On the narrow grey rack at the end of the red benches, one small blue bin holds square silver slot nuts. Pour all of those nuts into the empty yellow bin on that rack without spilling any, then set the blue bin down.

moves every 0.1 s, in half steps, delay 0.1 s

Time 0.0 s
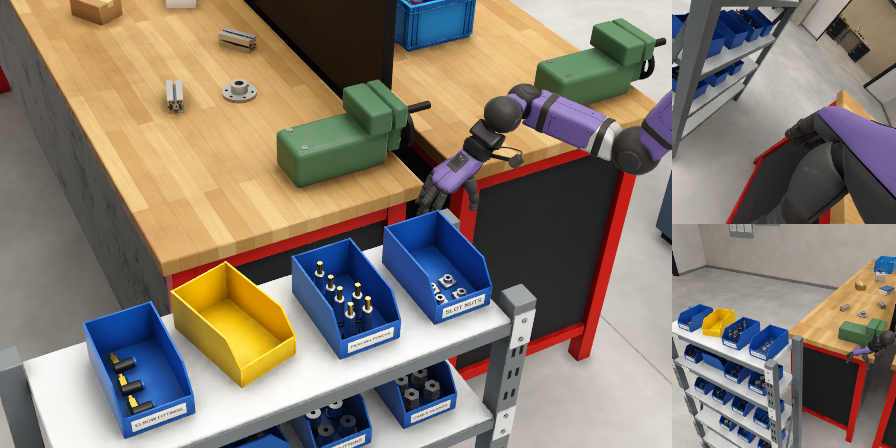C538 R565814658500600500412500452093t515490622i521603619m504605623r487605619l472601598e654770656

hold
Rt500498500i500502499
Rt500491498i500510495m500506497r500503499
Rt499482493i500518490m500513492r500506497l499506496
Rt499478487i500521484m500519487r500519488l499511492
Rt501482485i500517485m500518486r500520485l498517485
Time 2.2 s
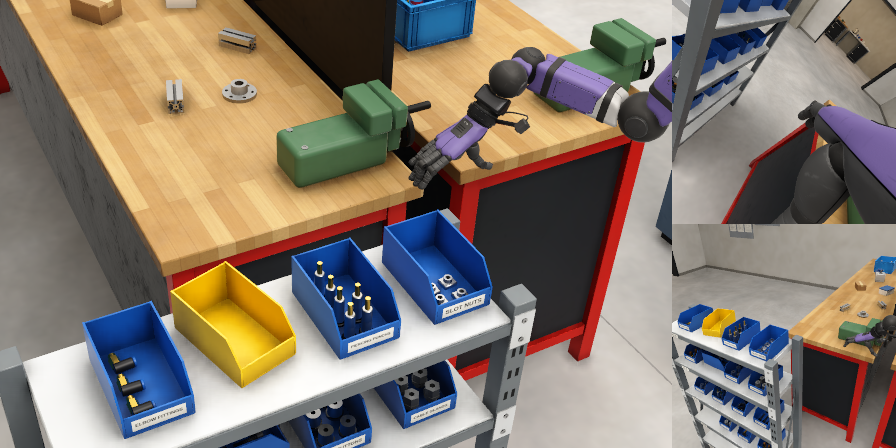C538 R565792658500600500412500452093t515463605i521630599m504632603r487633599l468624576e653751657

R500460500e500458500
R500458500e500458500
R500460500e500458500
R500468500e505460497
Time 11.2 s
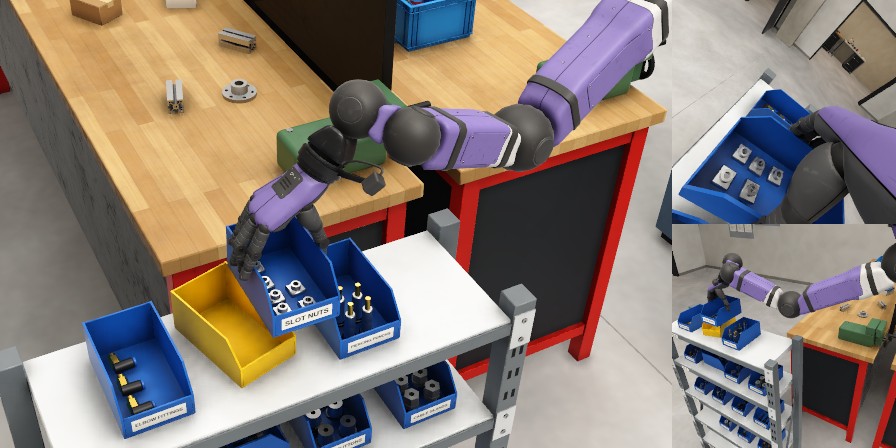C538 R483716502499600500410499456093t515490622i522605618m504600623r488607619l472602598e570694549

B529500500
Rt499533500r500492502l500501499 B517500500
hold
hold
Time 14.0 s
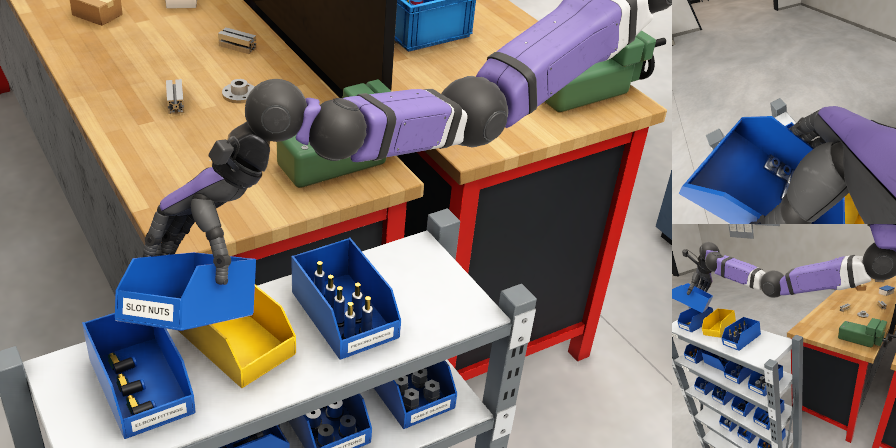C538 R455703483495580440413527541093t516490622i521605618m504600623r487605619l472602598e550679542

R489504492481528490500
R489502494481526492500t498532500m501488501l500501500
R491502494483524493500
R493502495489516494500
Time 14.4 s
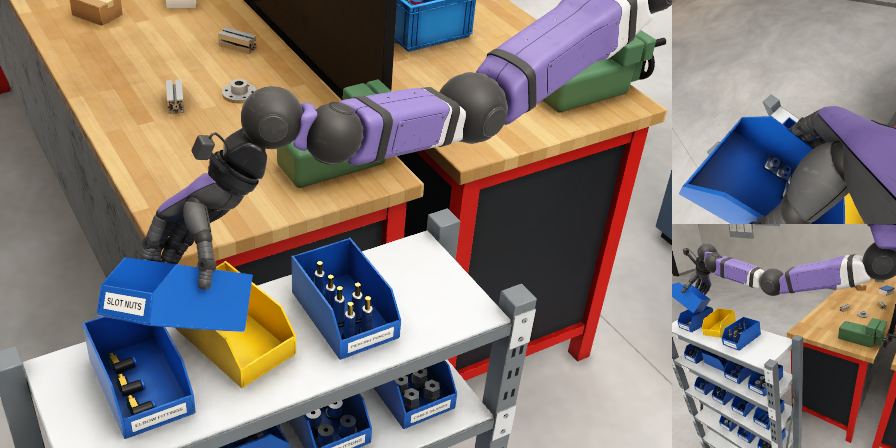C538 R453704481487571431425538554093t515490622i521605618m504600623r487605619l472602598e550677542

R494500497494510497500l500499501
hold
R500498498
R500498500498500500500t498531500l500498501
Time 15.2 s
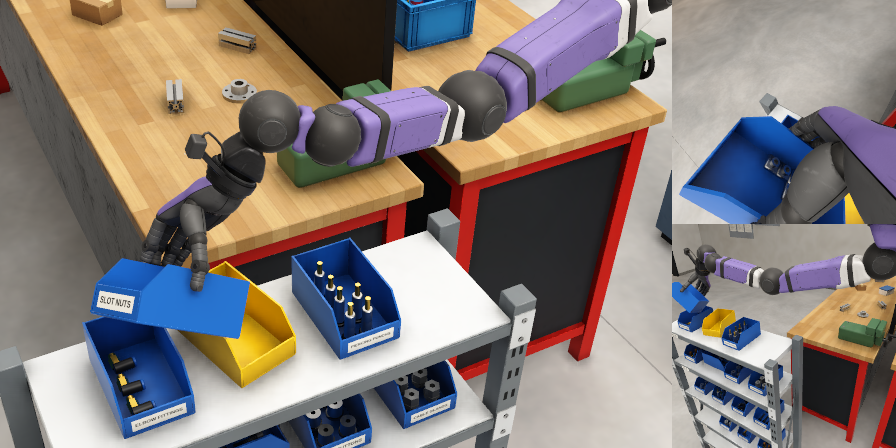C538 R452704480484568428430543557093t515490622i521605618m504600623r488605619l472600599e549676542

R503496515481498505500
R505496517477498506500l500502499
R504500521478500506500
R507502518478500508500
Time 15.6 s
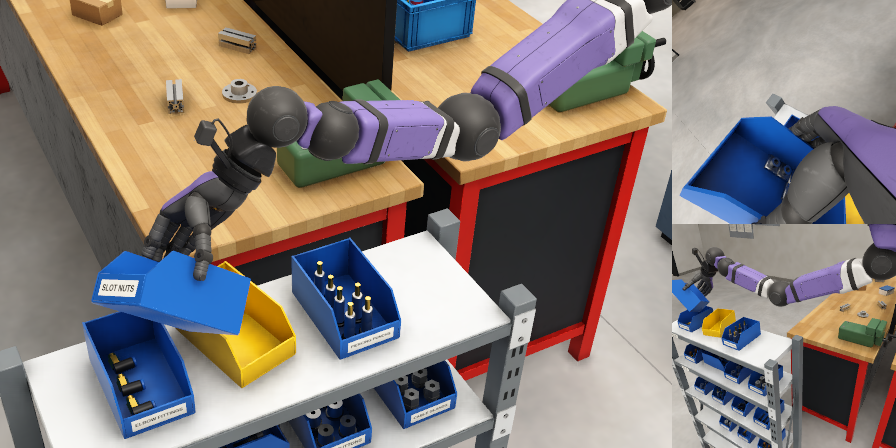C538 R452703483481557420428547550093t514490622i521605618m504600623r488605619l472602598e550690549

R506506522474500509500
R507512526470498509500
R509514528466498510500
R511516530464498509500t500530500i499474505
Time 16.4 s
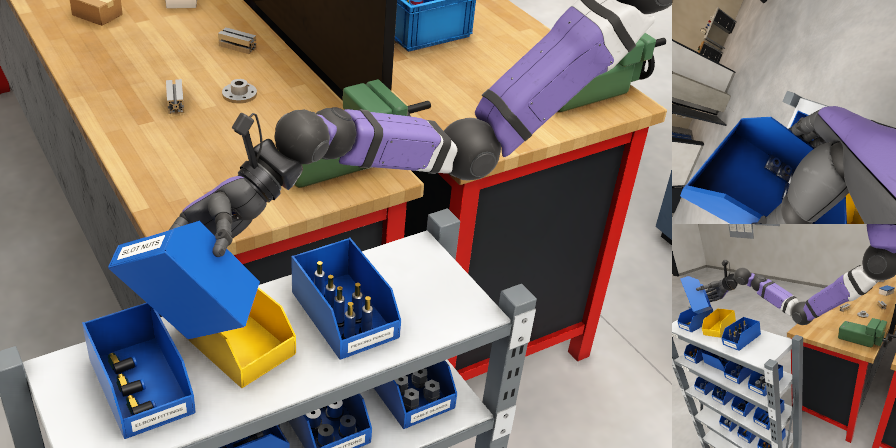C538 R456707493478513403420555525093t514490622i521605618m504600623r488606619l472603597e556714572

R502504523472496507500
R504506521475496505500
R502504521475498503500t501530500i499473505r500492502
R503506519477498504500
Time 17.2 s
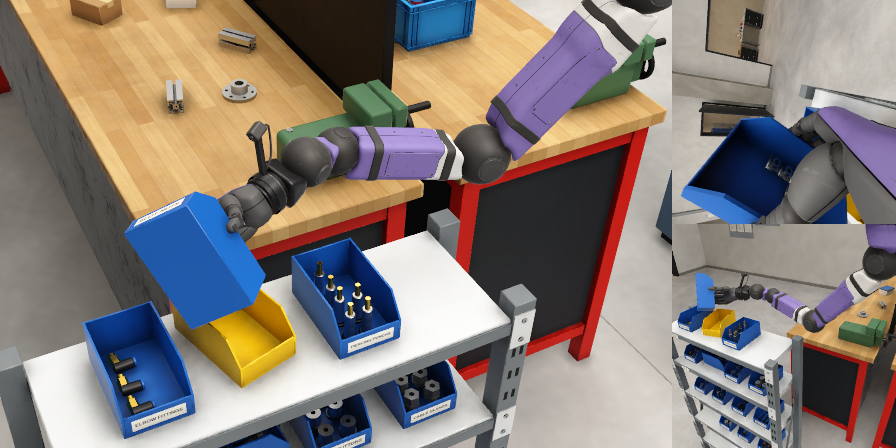C538 R458708502483476405416554501093t514490622i521605618m504600623r488605619l472603597e562723582

R501498518477498504500
R501496516477498504500
R501496516477498502500
R503496517477496502500
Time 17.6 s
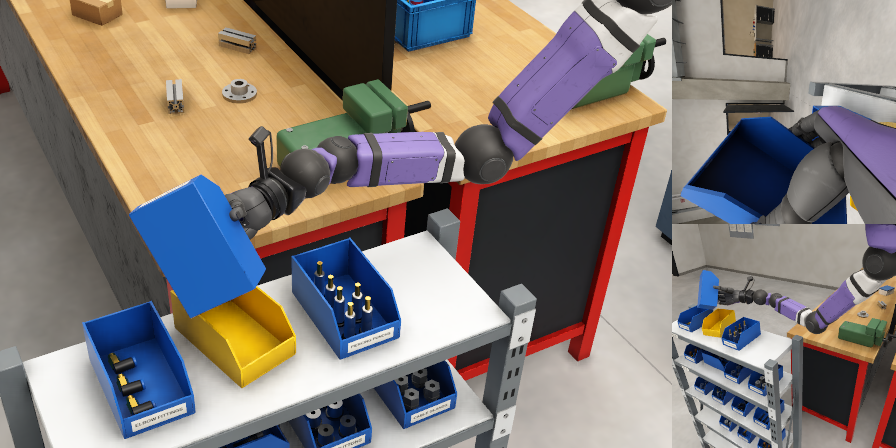C538 R458707506485459410414551491093t515490622i521605618m504600623r487605619l472603597e564725584

R503496519475496503500
R500498520473498503500
R501500514477498502500
R500502510484498501500
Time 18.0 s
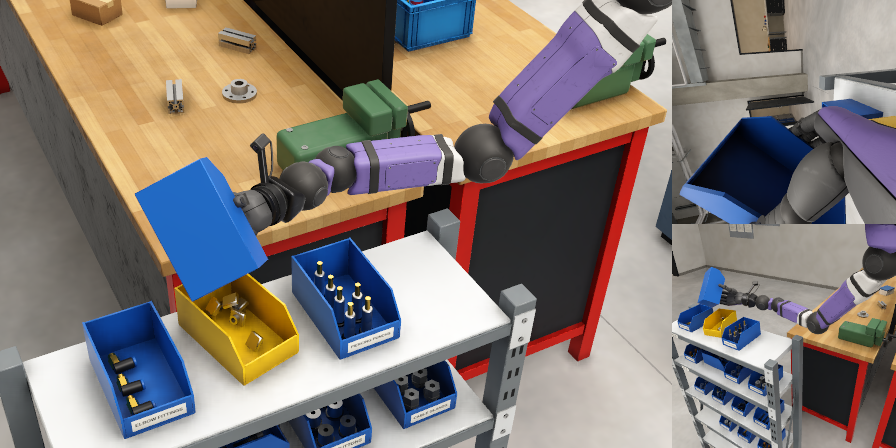C538 R459706511488443419414546480093t515490622i521605618m504600623r487604619l472603597e564726585

hold
R500500502498500502500
hold
hold
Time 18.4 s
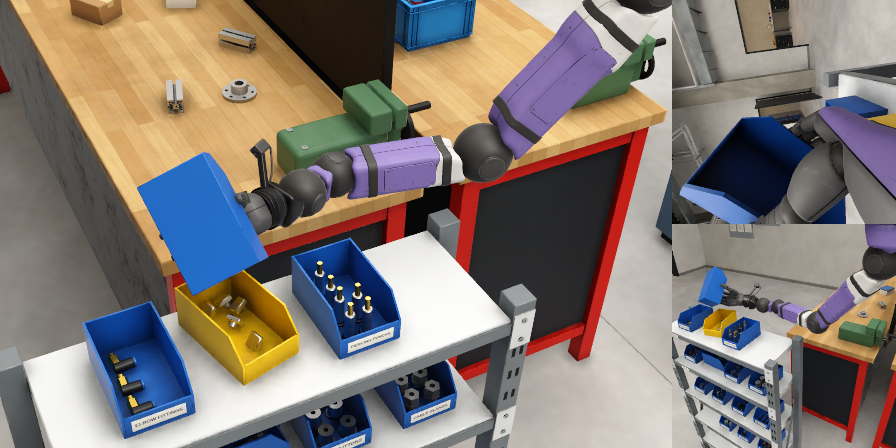C538 R459706512490439422413544477093t515490622i521605618m504600623r487604619l472603597e564725585

hold
hold
R493498495507506503500
R483494491515512509500
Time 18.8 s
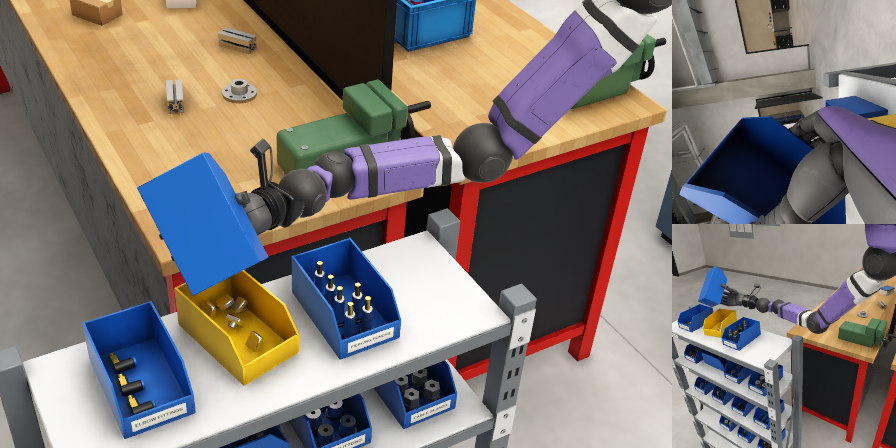C538 R459706512489439421413544478093t516490622i521605618m504600623r487604619l472603597e564725585

R474490487525516517500
R468488486537522521500
R465486483541524522500
R464486485543524522500
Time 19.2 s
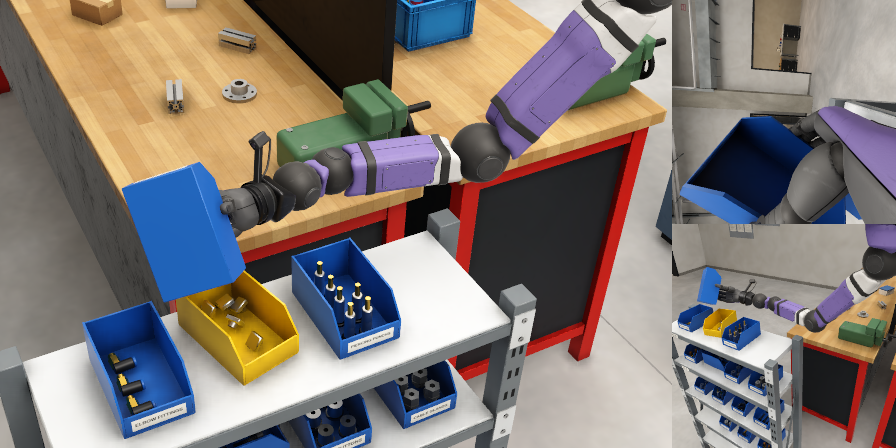C538 R453704509485457411406535499093t516490622i521605618m504600623r487604619l472603597e562724583

R464488487545524521500
R465488489545522519500
R465486489546520517500
R467488492546520517500
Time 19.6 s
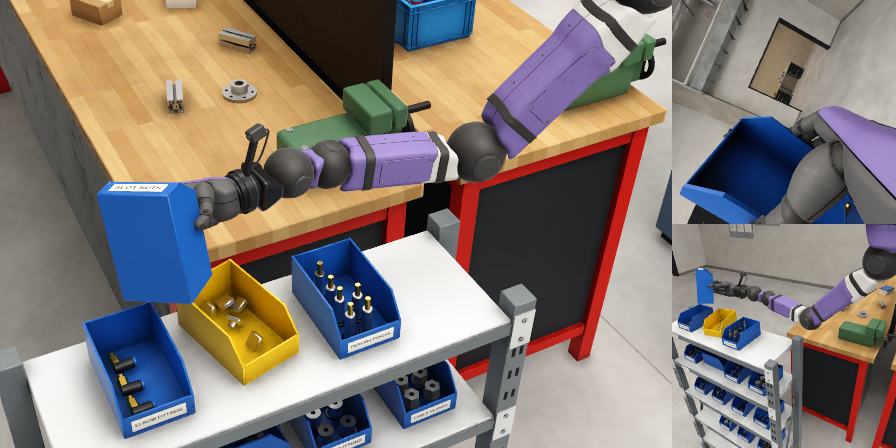C538 R444703506474485405404516524093t516490622i521605618m504600623r487604619l472603597e560721579

R471488494548518515500
R474490495549516511500t498530500i500472505m501487501
R478488498551516510500
R482492499551514508500
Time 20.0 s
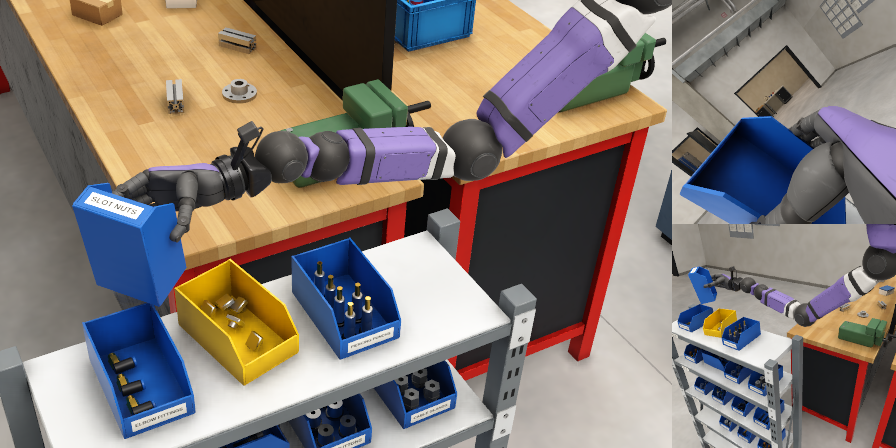C538 R437702505462517409408495538093t515490622i521605618m504600623r487604619l472603597e557716574

R486492501552510506500
R489494502553508502500
R496496501553506500500
R504502501553502498500
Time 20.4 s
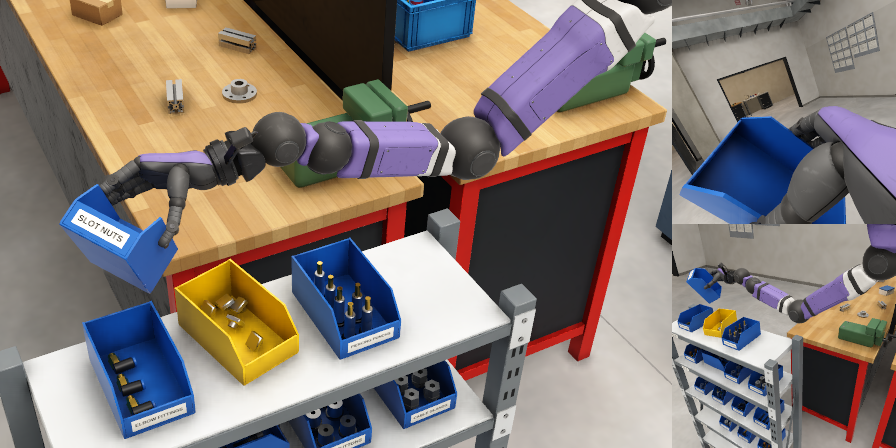C538 R434702506455548425411477539093t515490622i521605619m504600623r488604619l472603597e555712568

R512510500554500494500
R518510499554496492500
R527512495553490490500
R533514496549488487500
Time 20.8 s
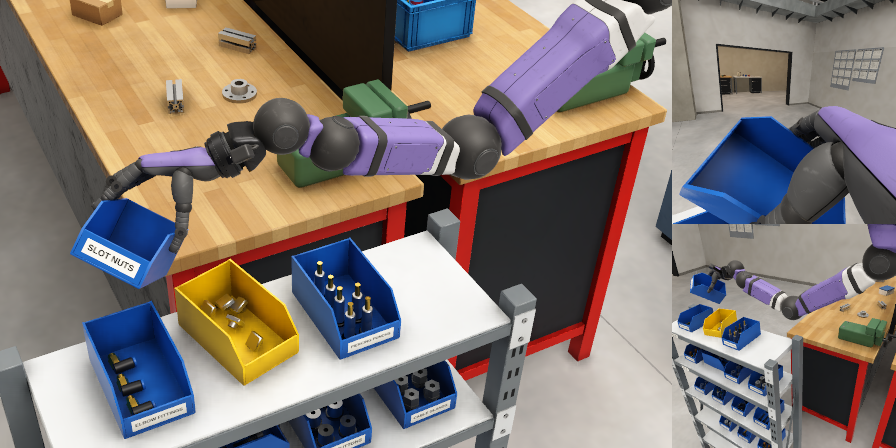C538 R438705507459576450409468526093t515490622i521605619m504600623r488604619l472603597e554706561

R543514490546482484500
R547514487544478482500
R557516480540474481500
R566518474536468480500
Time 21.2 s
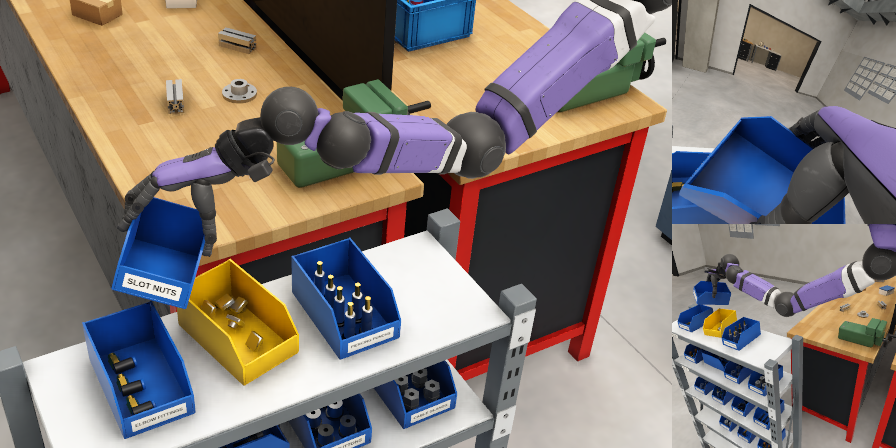C538 R448709505475593473403475503093t515490622i522605619m504600623r488604619l472603597e554700554

R573520469534462480500
R578520466530458481500
R576516462521458484500
R570514464517460485500
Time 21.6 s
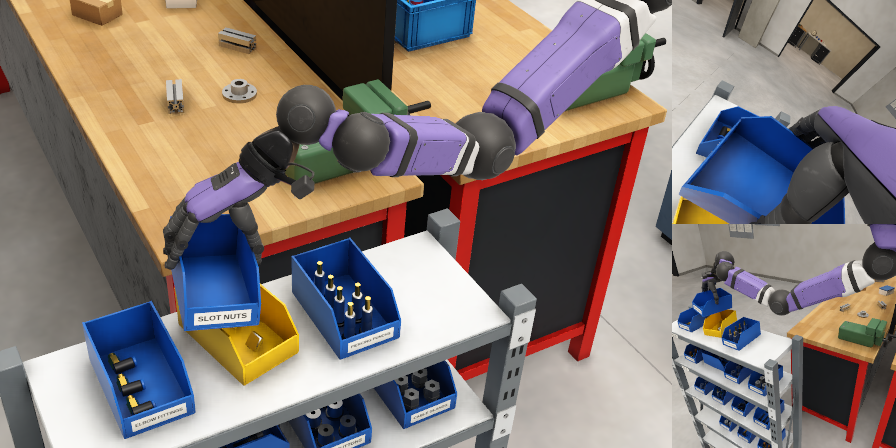C538 R465713499494599491405491471093t515490622i522605619m504600623r488604619l472603597e556696547

R550508473510470490500
R530502481505480495500
R514502492
R505500497500498498500
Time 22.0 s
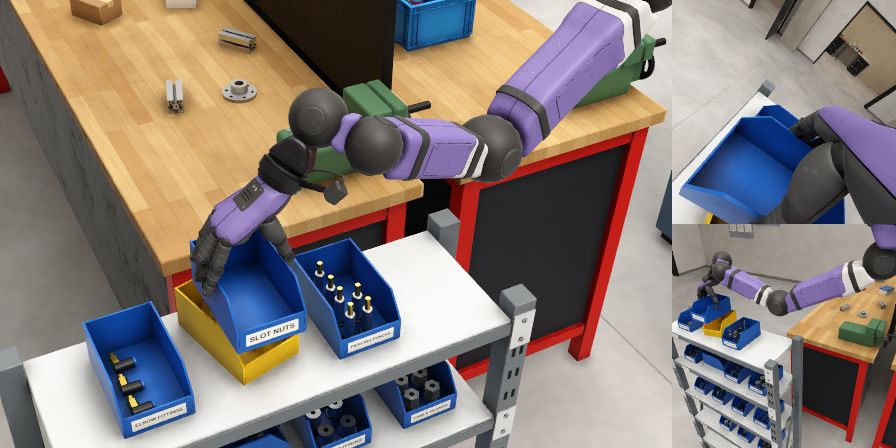C538 R475715494501600497412499452093t515490622i522605619m504600623r488604619l472603597e558695544

hold
hold
B499500500
B494500500
B484500500
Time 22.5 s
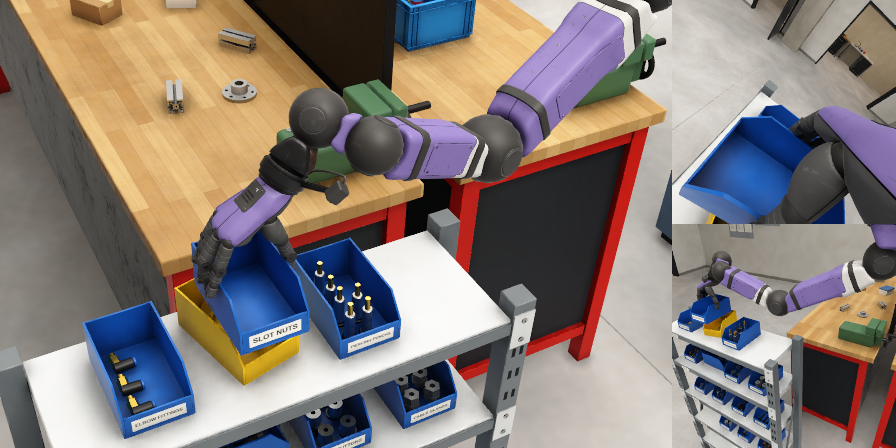C538 R475715494502600496412500453093t515490622i522605619m504600623r488604619l472603597e558695544

B471500500
B460500499
B451500499
B444500499
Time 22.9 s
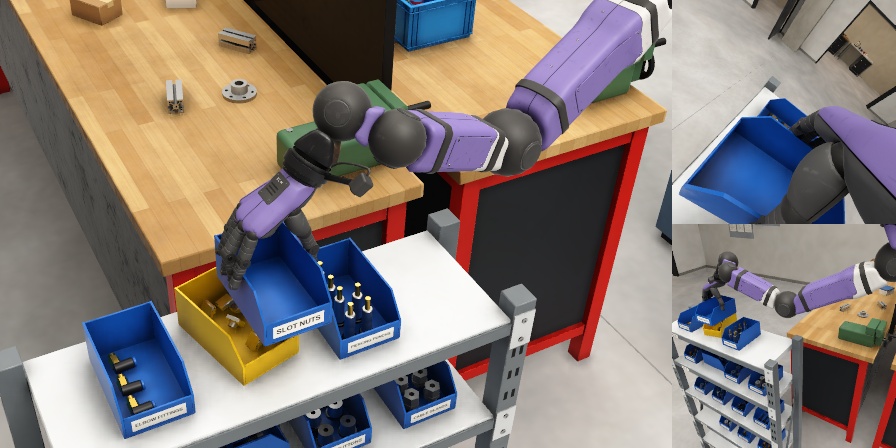C538 R485715499502600497412500453093t515490622i522605619m504600623r488604619l472603597e567695549

B439501499
B436501499
B435500500
B436500500
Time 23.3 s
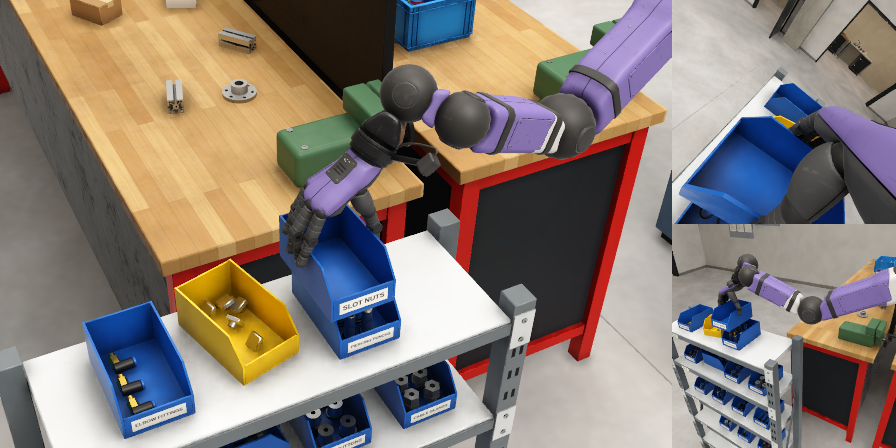C538 R507715512502600496412500453093t515490622i522605619m504600623r488604619l472603597e590695561

B439500499
B444500499
B452500499
B462500500
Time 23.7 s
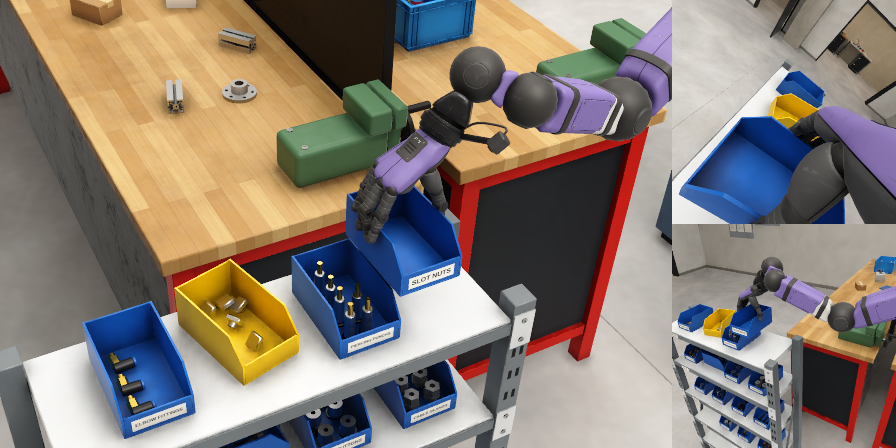C538 R531715525502600497412500453093t515490622i522605619m504600623r488604619l472603597e614695574

B473500500
B484500500
hold
hold
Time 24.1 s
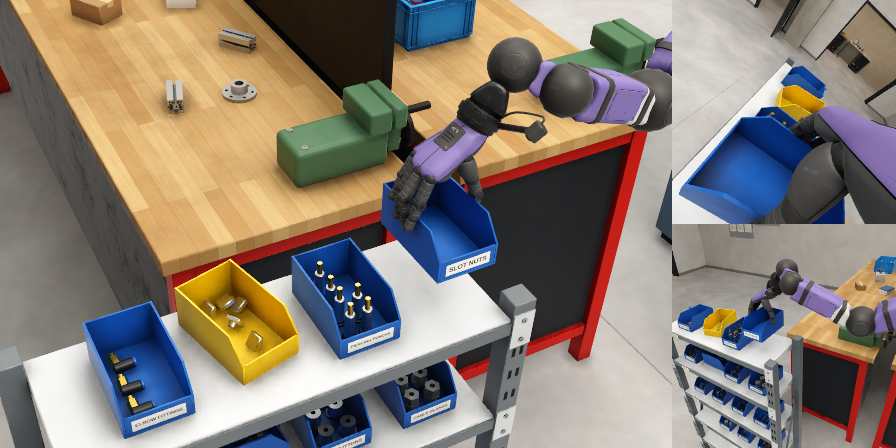C538 R542715531502600496412500453093t515490622i522605619m504600623r488604619l472603597e625695580

hold
hold
hold
R502514498
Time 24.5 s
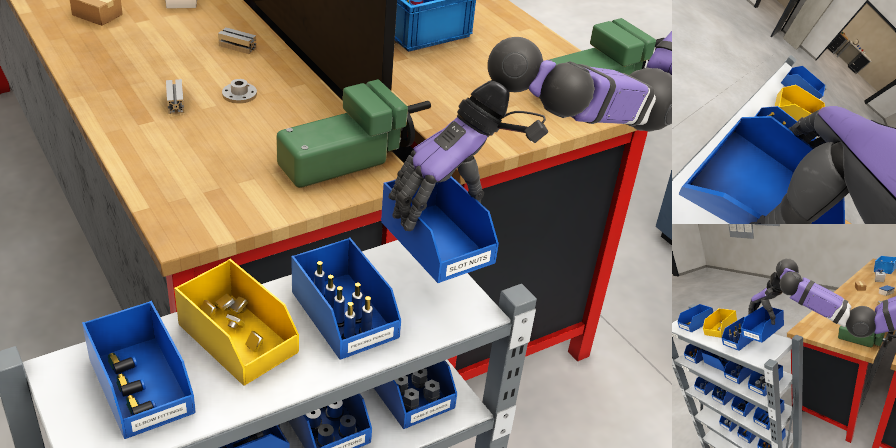C538 R542715531502600496412500453093t515490622i522605619m504600623r488604619l472603597e625695580

R504532499
R508556500502500498500
R507568497
R505570497
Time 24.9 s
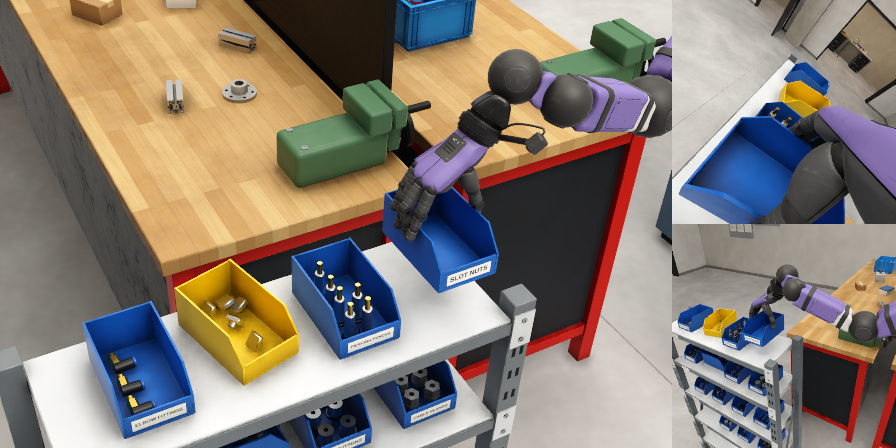C538 R543722531502600497412501453093t515490622i522605619m504600623r488604619l472603597e627700583

R502562500
R502550500
R500542500
R500528500
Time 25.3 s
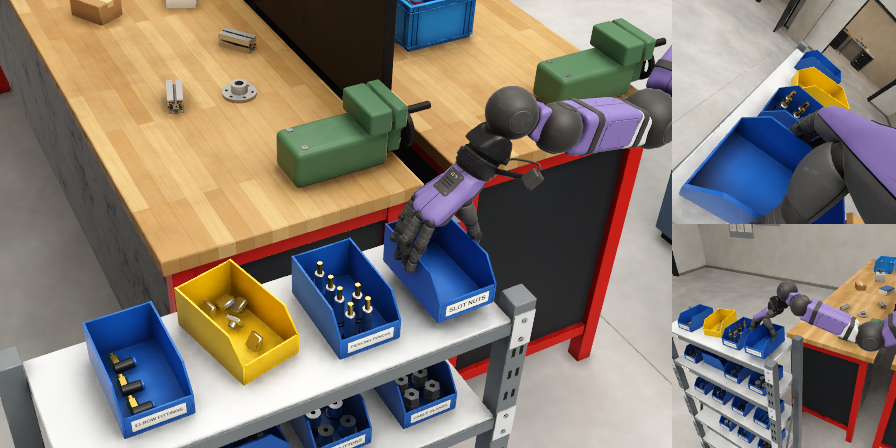C538 R543735531503600498412501453093t515490622i522605619m504600623r488604619l472603597e630710589

R500516500
R500508500
hold
hold
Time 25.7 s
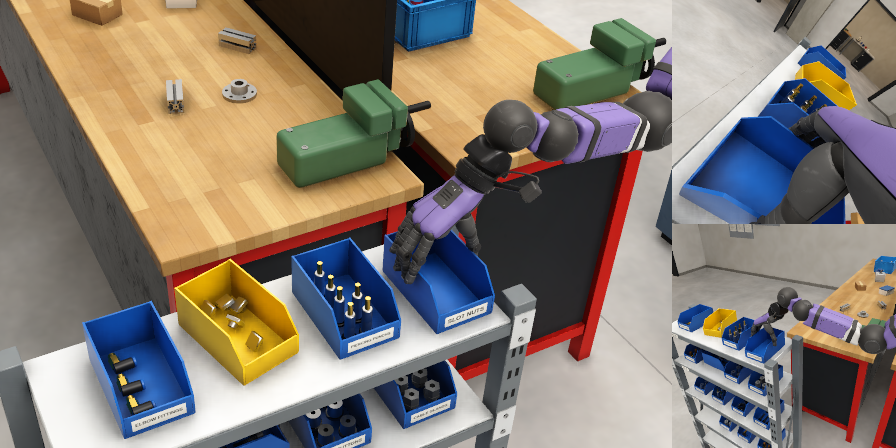C538 R543740530503600498412501453093t515490622i522605619m504600623r488604619l472603597e631712591

Rt498522502i500479505m500490501r500494502
R500498500t499508501i500493502m500497500r500498501
Rt500499500i500501500m500501500r500501500l500501499
Rt500499499i500504498m500503500r500500501l500502498
Rt500498498i500506497m500504500r500503499l500504497
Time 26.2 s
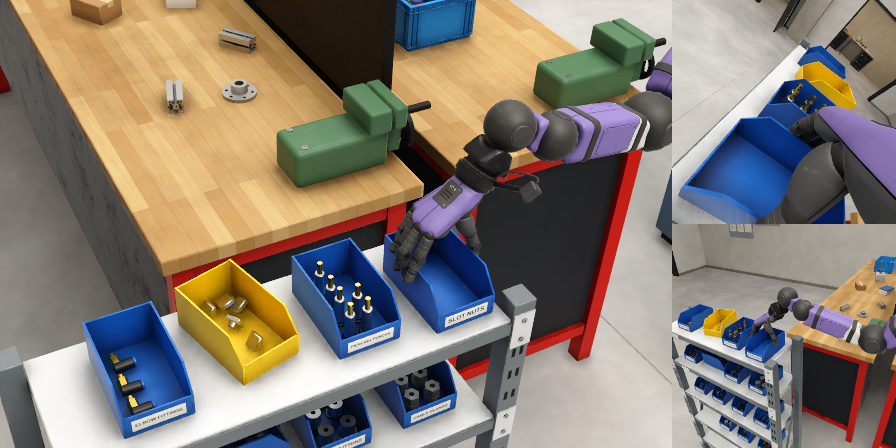C538 R543740530502600498412501453093t516487621i522606618m504601623r488605619l472604597e631712591

R500496500t500497498i500504497m500505499r500504498l500504497
R500488500t499491495i500508494m500511494r500511493l500508494
R500470500t502491496i500507495m500510494r500509494l500505496
R500442500t500495497i500503497m500510494
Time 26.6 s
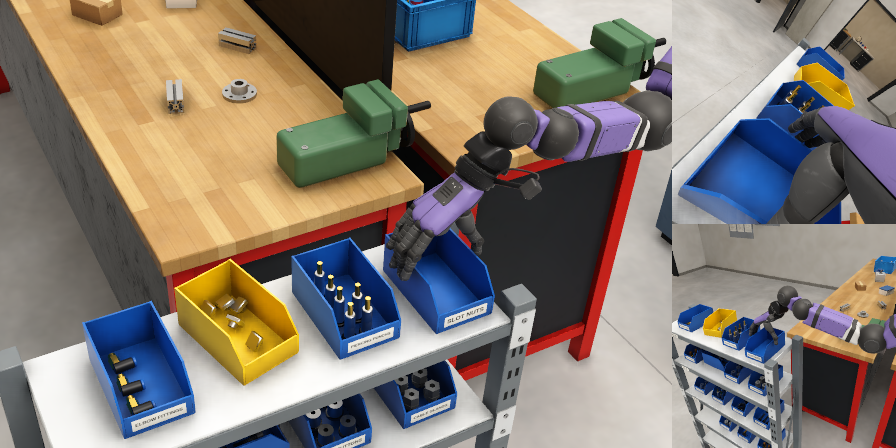C538 R543738530503600497412501453093t515481618i522614613m504610620r488614615l472611592e630711590

R500420500r500502498l500501499
R498406498
R500408500
R500426498
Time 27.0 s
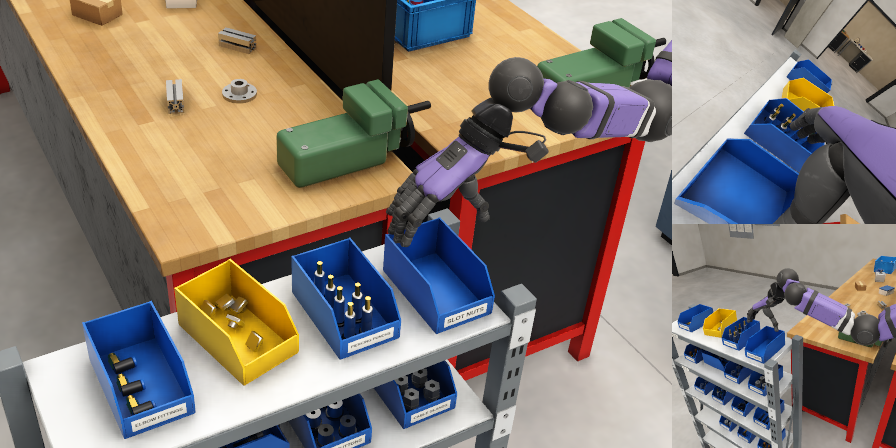C538 R543720530502600497412500453093t516478616i522615612m504617616r487617612l472612590e628702583

R502450500
R502476500
hold
R500500500
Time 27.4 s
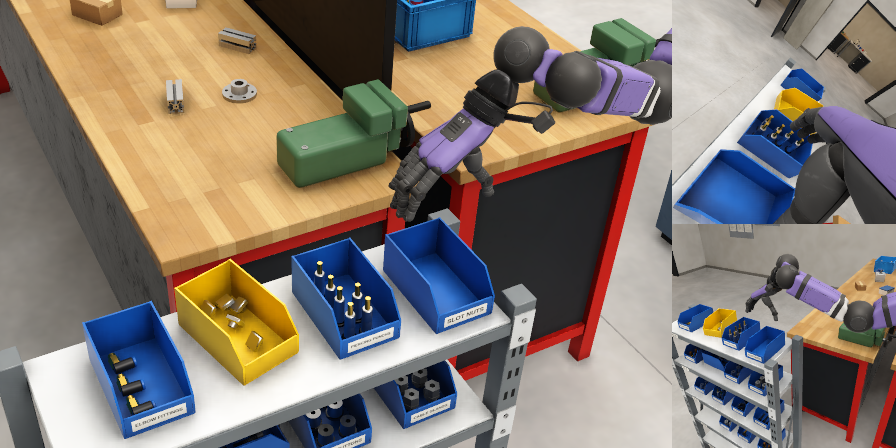C538 R543711530502600497412501453093t516478616i522615612m504617616r487617612l472612590e624690577

R498498500
hold
hold
hold
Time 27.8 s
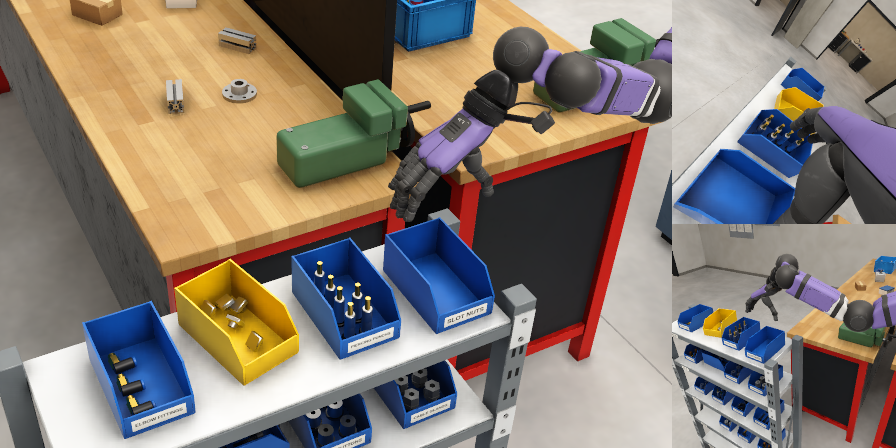C538 R543711530503600497412501453093t516478616i522615612m504617616r487617612l472612590e624689577

hold
hold
hold
hold
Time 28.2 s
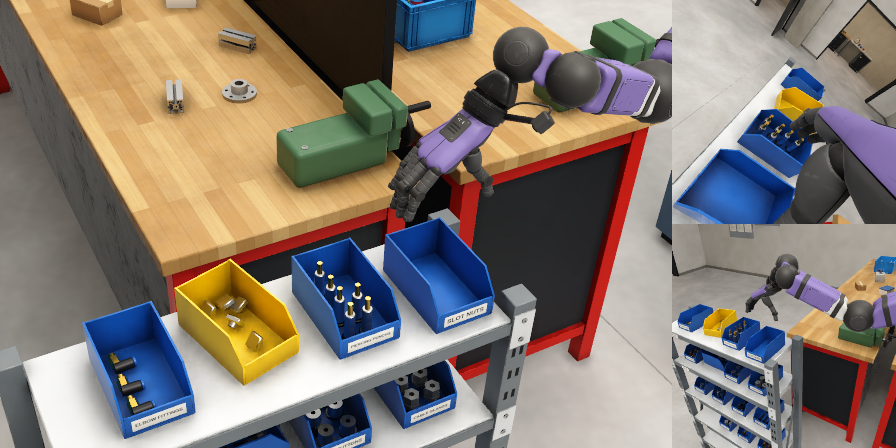C538 R543711530503600497412501453093t516478616i522615612m504617616r487617612l472612590e624689577

hold
hold
hold
hold
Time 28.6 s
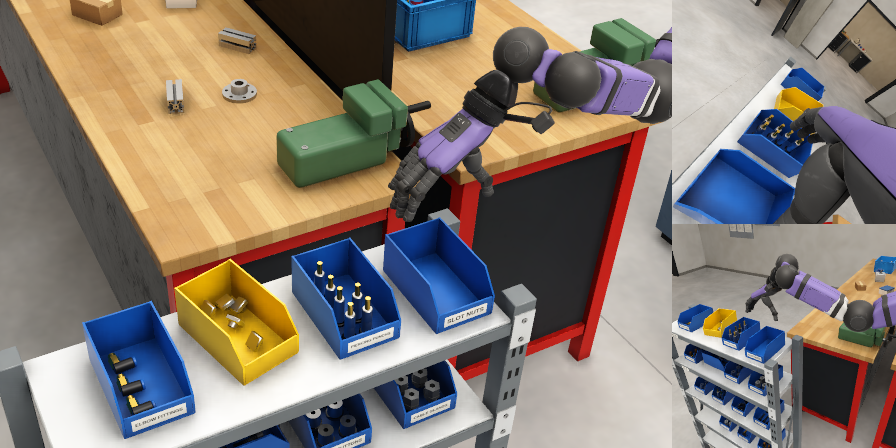C538 R543711530503600497412501453093t516478616i522615612m504617616r487617612l472612590e624689577

done
